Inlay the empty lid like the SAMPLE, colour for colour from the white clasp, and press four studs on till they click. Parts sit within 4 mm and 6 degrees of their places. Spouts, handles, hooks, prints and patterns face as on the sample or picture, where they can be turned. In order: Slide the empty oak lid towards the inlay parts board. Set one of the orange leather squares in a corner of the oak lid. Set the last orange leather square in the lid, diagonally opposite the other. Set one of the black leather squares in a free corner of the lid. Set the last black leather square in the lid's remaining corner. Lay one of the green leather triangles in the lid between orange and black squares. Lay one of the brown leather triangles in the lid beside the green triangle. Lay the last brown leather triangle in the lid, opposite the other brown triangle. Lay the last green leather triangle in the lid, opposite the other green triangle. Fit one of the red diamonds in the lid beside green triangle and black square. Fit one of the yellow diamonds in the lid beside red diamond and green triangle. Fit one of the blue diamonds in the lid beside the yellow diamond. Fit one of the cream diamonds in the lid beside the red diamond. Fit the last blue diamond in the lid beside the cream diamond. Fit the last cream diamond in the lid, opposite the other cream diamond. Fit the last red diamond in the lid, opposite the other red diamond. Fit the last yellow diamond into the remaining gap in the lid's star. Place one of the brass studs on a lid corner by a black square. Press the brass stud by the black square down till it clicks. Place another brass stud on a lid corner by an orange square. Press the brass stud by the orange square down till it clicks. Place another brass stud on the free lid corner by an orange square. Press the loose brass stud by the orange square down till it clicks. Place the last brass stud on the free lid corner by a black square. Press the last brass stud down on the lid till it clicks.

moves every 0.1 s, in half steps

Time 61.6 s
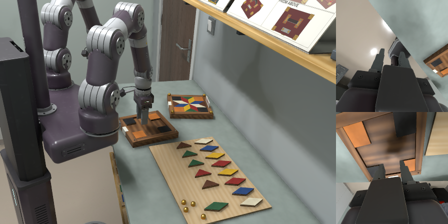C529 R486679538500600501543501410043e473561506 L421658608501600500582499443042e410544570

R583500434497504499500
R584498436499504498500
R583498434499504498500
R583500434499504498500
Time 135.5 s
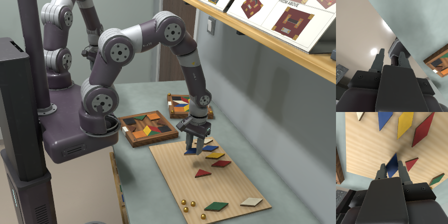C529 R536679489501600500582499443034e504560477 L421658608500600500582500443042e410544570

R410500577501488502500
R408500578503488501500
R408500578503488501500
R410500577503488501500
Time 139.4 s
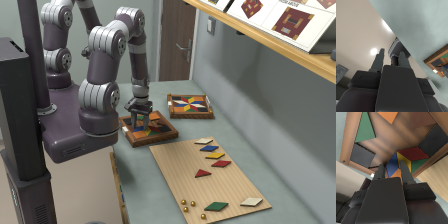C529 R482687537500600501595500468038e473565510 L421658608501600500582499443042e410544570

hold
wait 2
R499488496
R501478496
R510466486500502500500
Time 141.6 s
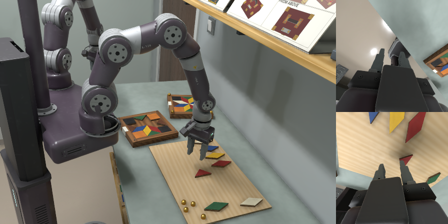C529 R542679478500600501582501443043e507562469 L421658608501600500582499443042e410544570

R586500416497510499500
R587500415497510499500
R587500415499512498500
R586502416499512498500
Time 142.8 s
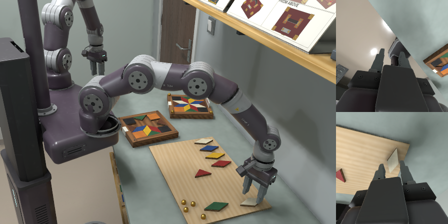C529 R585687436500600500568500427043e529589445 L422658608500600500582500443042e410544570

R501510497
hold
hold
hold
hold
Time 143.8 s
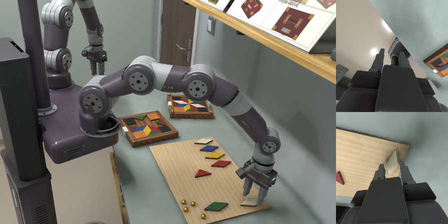C529 R585688436500600500568500426043e529590445 L421658608500600500582500443042e410544570

hold
hold
R497502499
R497506499499500498500
R497508499
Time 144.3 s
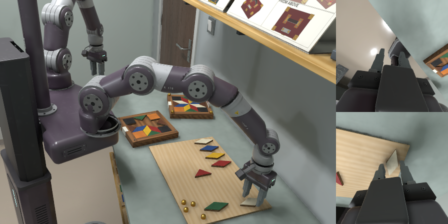C529 R585689436501600500568499426043e529590445 L421658608500600500582500443042e410544570

R497508499
R496510499
R498510501
R498508501
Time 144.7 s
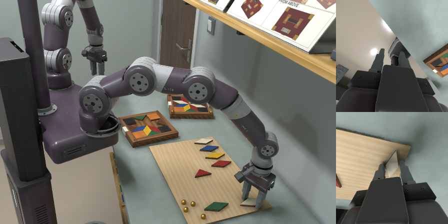C529 R585692436501600500568499426043e529592445 L421658608500600500582500443042e410544570

R498504501
hold
hold
R497498499500500500487
hold
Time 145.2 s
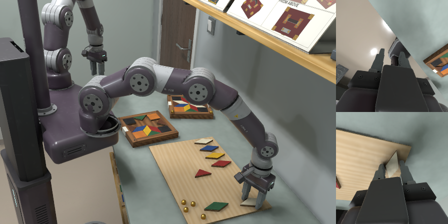C529 R585692436501600500568499426043e530592445 L421658608500600500582500443042e410544570

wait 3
R498498501500500500494
hold
hold
R498486501
R496474501
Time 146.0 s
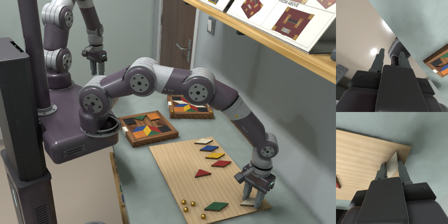C529 R585692436501600500568499426034e529592445 L421658608500600500582500443042e410544570

R489462510500502500500
R477458525500504500500
R462454544500506500500
R449456562500506500500
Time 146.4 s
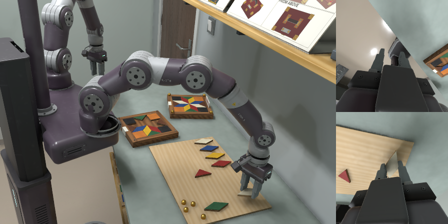C529 R581684441502600500566498425034e526582448 L421658608500600500582500443042e410544570

R437468576501506502500
R430482587501506502500
R427492590501506502500
R426496588501504502500
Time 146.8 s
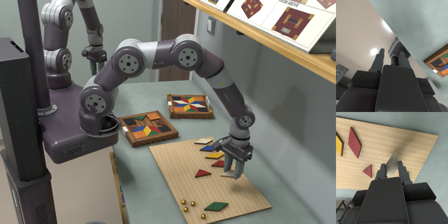C529 R568679458502600499562498422034e519571458 L421658608500600500582500443042e410544570

R426498588501504502500
R426500588503506501500
R427500590503506501500
R427500590503506501500
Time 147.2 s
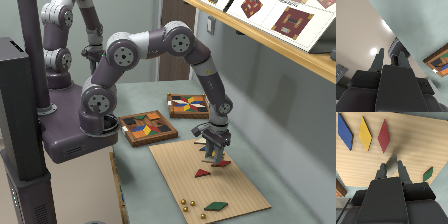C529 R554679477502600499559499420034e512565469 L421658608500600500582500443042e410544570

R427500590501506502500
R426500588501506502500
R428500588
R429498590503504501500
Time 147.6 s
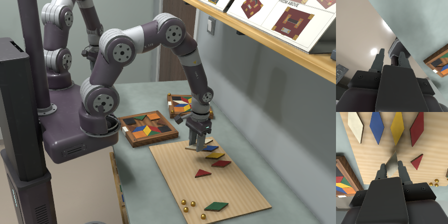C529 R539679496501600499556498417034e505563480 L421658608500600500582500443042e410544570

R429498590503506501500
R428500588503506501500
R429500590503506501500
R429500590503506501500
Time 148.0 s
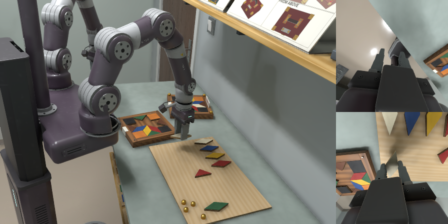C529 R525679514501600500553499415034e496562491 L421658608500600500582500443042e410544570

R429500590503506501500
R429500590503506501500
R430500587501506502500
R435500581501506502500
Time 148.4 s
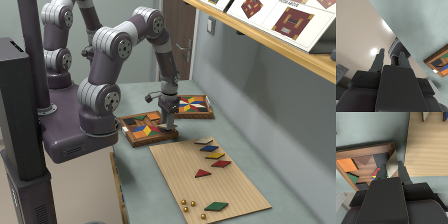C529 R511679533501600500549499413034e488563502 L421658608500600500582500443042e410544570

R445506569503506501500
R457512553503506501500
R472518535
R484520520502502499500
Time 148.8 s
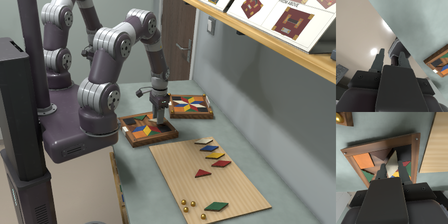C529 R501682545501600500546499411034e483567509 L421658609501600500582500443042e410544570

R494516508502502499500
R498510501
hold
hold
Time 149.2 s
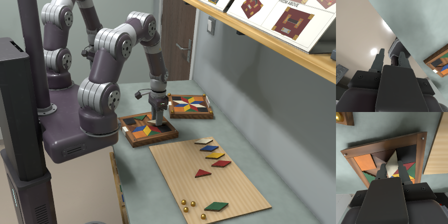C529 R501684546501600500545500411034e483569511 L421658608501600500582499443042e410544570

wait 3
R501500496
hold
R501500496
hold
hold
R499500496
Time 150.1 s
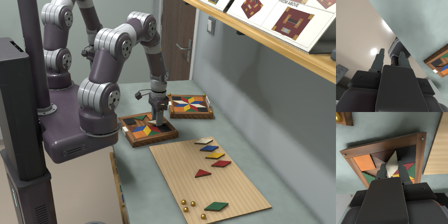C529 R501685546501600500545500411034e483569511 L421658608501600500582499443042e410544570

R499504496
R499508496
R499510498
R499508498
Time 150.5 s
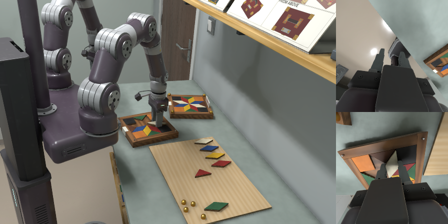C529 R501686546501600500545500411034e483570511 L421658608501600500582500443042e410544570

R501506497
hold
R501500496
hold
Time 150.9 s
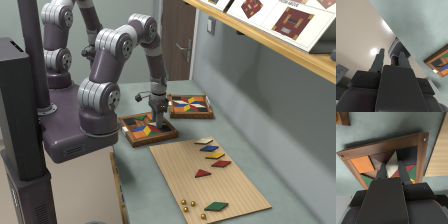C529 R501687546501600500545500411034e483571512 L421658608501600500582499443042e410544570

hold
R499498498500500500510
R499498498500500500503
hold
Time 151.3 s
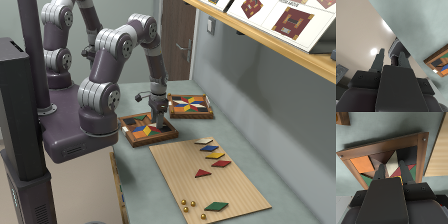C529 R501687546501600500545500411037e483571512 L421658608501600500582499443042e410544570

hold
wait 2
R501488497
R503478495
R511466490501498502500
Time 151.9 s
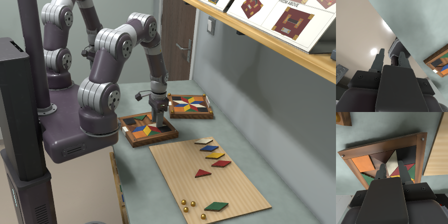C529 R501685545501600500545500411037e483569511 L421658609501600500582499443042e410544570

R525462481501494502503
R547470469500492500500
R566484459500490500500
R583494451500490500500
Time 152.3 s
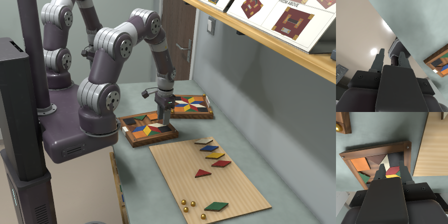C529 R510680540500600501549501413040e488565505 L421658608501600500582499443042e410544570

R591498446499490498500
R596500440499488498500
R596500440499488498500
R596502440499490498500
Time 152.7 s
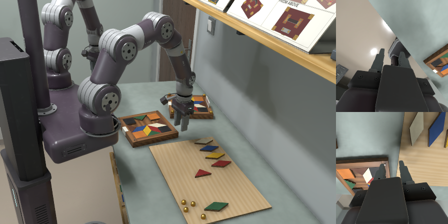C529 R529679528500600501556501417040e498567498 L421658608501600500582499443042e410544570

R596508442499490498500
R595514443499490498500
R590518446499490498500
R575520453499490498500
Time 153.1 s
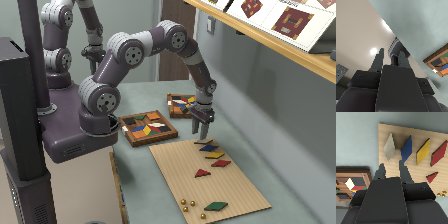C529 R549682517500600501562501422040e510572491 L421658608501600500582499443042e410544570

R557522464499490498500
R537520477499490498500
R520520485499492498500
R508516493
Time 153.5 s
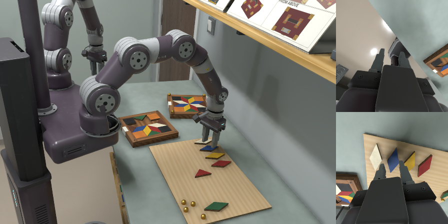C529 R558687511500600501567500426040e515578489 L421658608501600500582500443042e410544570

R501510497
hold
hold
R499500498
